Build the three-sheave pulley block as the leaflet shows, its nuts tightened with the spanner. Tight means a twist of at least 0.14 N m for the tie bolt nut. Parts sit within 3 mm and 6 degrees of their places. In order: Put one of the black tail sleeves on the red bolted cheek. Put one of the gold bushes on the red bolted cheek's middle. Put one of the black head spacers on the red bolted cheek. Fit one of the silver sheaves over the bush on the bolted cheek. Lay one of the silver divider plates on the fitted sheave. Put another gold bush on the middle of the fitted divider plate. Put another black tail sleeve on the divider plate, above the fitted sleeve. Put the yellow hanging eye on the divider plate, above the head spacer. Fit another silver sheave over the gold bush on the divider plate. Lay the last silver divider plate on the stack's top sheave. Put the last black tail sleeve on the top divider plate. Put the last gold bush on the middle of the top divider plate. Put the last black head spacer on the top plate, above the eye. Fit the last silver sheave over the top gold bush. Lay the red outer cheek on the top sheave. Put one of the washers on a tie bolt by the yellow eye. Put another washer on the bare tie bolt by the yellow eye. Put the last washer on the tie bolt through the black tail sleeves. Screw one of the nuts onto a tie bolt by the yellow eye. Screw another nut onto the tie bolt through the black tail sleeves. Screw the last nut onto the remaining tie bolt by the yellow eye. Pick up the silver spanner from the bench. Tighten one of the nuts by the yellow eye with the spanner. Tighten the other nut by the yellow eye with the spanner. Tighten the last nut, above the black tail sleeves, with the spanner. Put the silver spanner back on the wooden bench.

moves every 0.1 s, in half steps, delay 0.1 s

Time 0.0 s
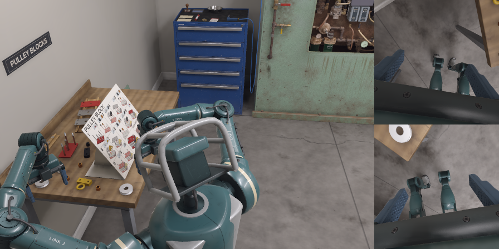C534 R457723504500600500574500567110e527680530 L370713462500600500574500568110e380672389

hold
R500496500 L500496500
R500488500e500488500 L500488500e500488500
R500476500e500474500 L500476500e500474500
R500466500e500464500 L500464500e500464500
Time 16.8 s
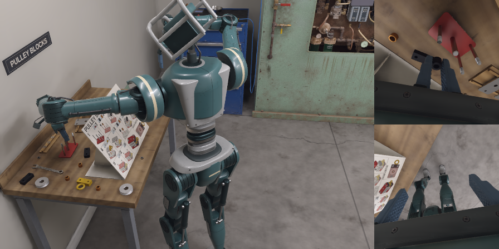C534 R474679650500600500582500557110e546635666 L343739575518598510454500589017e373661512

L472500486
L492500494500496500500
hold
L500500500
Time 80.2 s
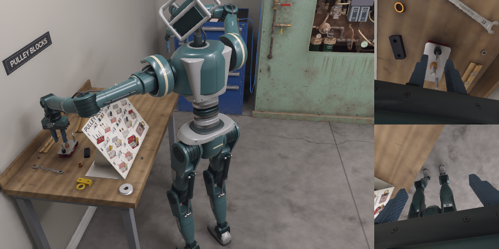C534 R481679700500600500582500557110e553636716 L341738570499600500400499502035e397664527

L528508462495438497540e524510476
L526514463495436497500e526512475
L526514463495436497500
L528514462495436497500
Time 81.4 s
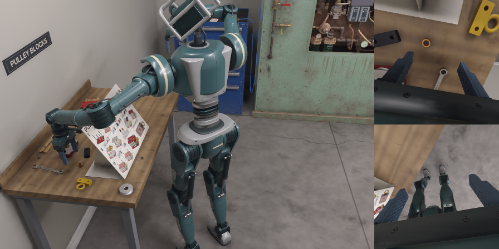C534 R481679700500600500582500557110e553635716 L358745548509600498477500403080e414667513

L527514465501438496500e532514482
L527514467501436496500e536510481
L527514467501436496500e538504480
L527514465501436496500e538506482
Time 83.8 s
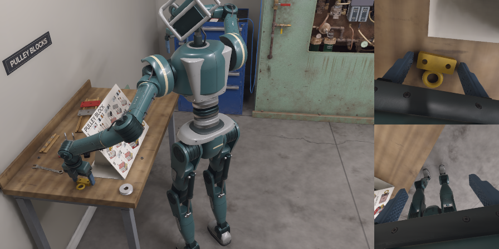C534 R481679700500600500582500557110e553635716 L376763525506598520596500470080e439676503

L500500500
hold
L500500500500500500475
hold
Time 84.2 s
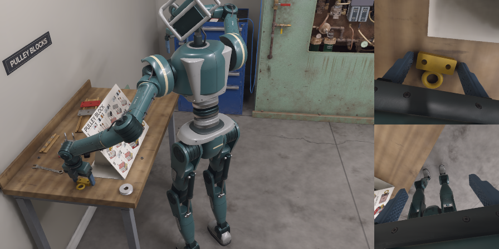C534 R481679700500600500582500557110e553636716 L376763525506598520596500470080e439676503

hold
hold
hold
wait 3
L500478500
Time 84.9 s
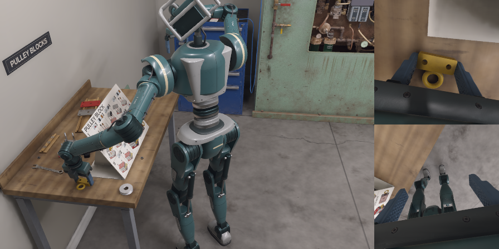C534 R481679700500600500582500557110e553636716 L376763525506598520596500470064e439676503

L499452502500502500500
L497424509500512500500e508470493
L493408519500522500500e501470496
L489410533499538498500
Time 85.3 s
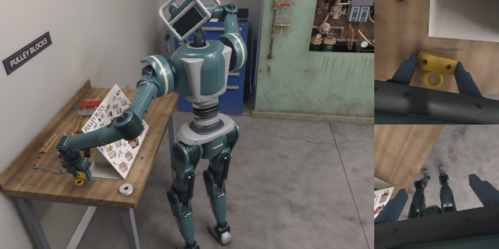C534 R480679699500600500582500557110e553636716 L376756525506598519595500469064e440672502

L484424545499554498500
L482444550500562500500
L480462550502562499500e454492514
L480476550502562499500e451496517
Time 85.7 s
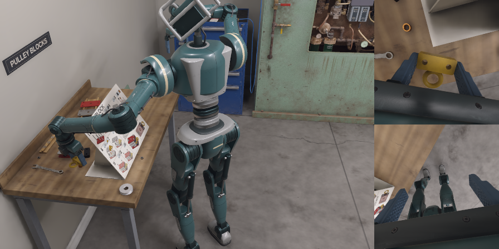C534 R480679700500600500582500557110e553635716 L373738534513598515577500436064e434666503

L479484548500562500500e450496520
L482492550500562500500e450496521
L480496550500562500500e447500526
L479498548500560500500
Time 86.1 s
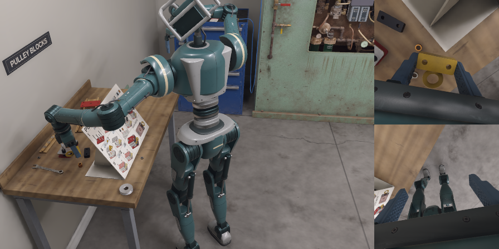C534 R481679700500600500582500557110e553636716 L368734544519598508540500408064e423665507

L479498548501560502500
L479500548501562502500
L479498548500562500500
L479498548500562500500e456502534
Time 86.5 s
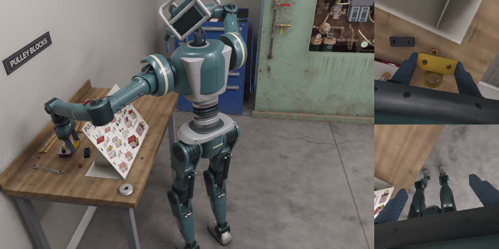C534 R480679700500600500582500557110e553635716 L364734555520598499495500400064e412664514

L477498549500562500500
L477496549500562500500
L477498549500562500500
L475498549501562502500
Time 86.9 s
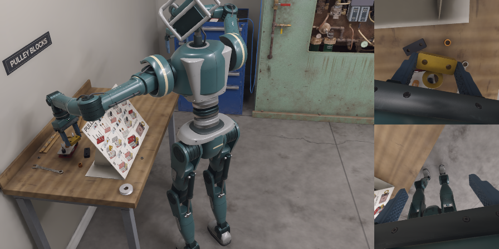C534 R480679700500600500582500557110e553635716 L359734565518598489451500413064e403663522

L475498549501562502500
L477498549500562500500
L477498549500562500500
L476498551500562500500
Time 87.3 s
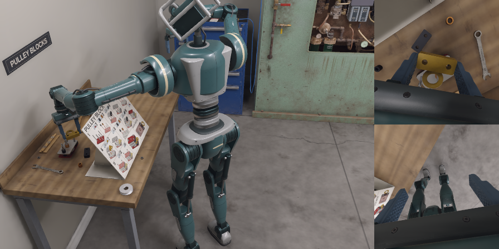C534 R480679700500600500582500557110e553635716 L353733575511598482417499444064e395663530

L476500551500562500500
L475502549500560500500
L479508546501556502500
L485522534502540499500
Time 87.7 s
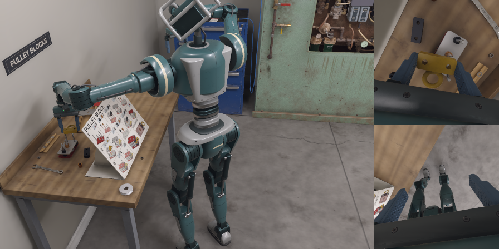C534 R480679700500600500582500557110e553635716 L348734586502598479401499487064e389663539

L491530519500524500500
L496522507500510500500
hold
hold
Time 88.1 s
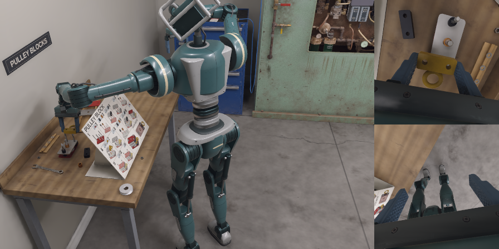C534 R480679700500600500582500557110e553635716 L346739591498598479400499508064e387663544

hold
hold
L490498507
L481498514
L478498517
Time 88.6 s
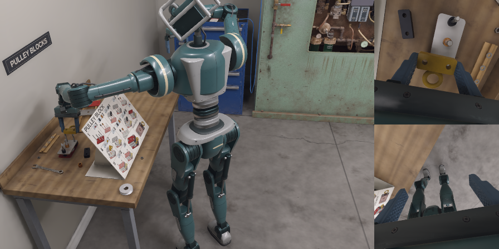C534 R481679700500600500582500557110e553635716 L345739592498598479400499508064e387663544

L481498512500502500500
L487502506e493494512
L496508501
L501510502
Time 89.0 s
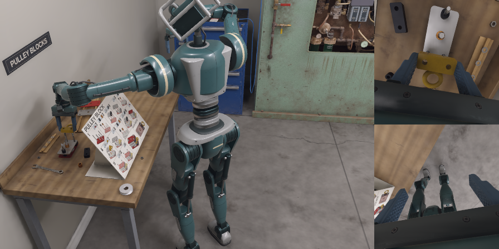C534 R480679700500600500582500557110e553635716 L341739594498598479400500508064e385663549

L501510502
L500508500
L500508500
L500506500
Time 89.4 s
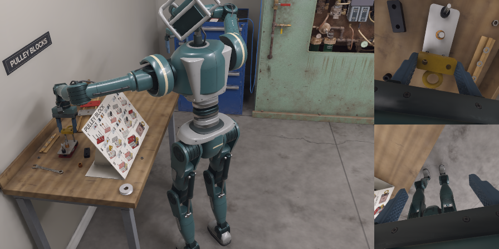C534 R480679700500600500582500557110e553635716 L341741594498598479400500509064e385663550

hold
hold
hold
L502514499
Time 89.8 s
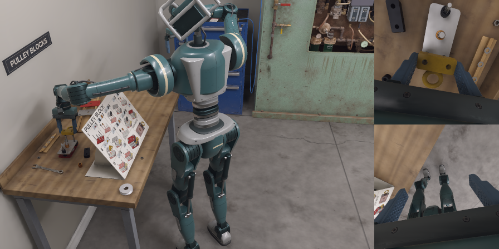C534 R480679700500600500582500557110e553635716 L341742594498598479400500509064e384664550

L502530499
L500542500
L500546500
L500538500
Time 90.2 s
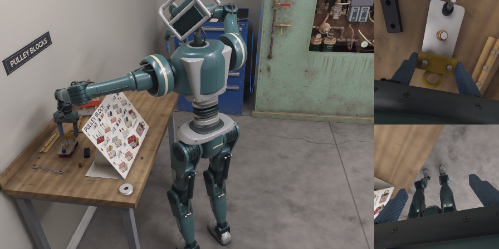C534 R480679700500600500582500557110e553635716 L341748594498598479400500508064e384665552

L500526500
L500512500
hold
hold
